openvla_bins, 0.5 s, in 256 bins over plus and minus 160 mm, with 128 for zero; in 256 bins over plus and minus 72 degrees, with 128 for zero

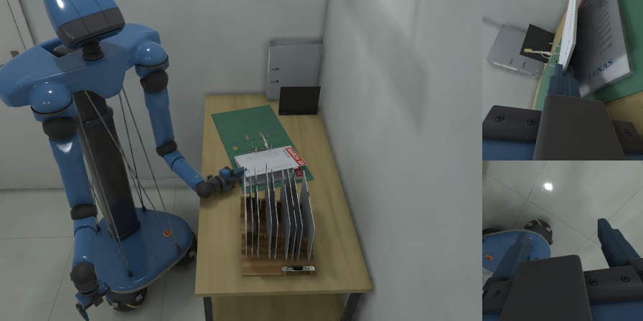R -533 547 1537, -1 74 67, -67 49 -55, 94. L 9 46 1920, 75 -37 54, 8 87 49, 2. Base. Camera 2155, 1 -74 -67

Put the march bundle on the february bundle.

128 128 128 128 128 128 255 128 128 128 127 128 128 46 128 128 128
